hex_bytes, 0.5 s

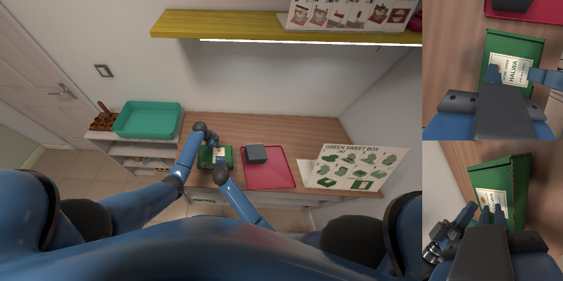R 51 768 371, 3 69 72, -2 72 -69, 13. L 44 767 464, 46 89 5, -3 7 -100, 0. Base. Camera 1734, 0 83 55, 100 0 0

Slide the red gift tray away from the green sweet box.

CB5A8F68747E8477EDBDB5538414E0800800800858800800800
